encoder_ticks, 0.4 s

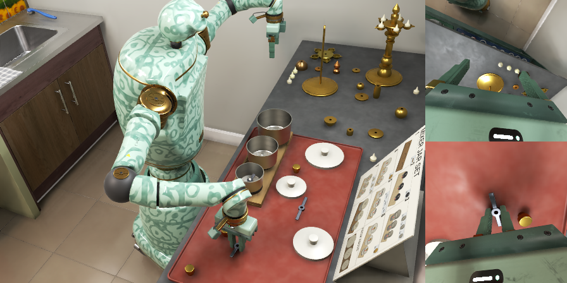R joints 79 89 -77 107 115 -96 -26, 409 -492 20, -1 0 -100, -96 28 1, 19. L joints 108 83 -73 123 155 -138 95, 385 384 187, 0 0 -100, 0 100 0, 110. Torso joints 231. Base. Camera 627 -1250 1061, -25 73 -63, 96 25 -9
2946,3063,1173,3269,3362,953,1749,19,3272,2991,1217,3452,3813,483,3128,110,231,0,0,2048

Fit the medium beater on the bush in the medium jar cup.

3004,3039,1245,3355,3478,780,1915,0,3272,2991,1217,3452,3813,484,3128,110,231,0,0,2048
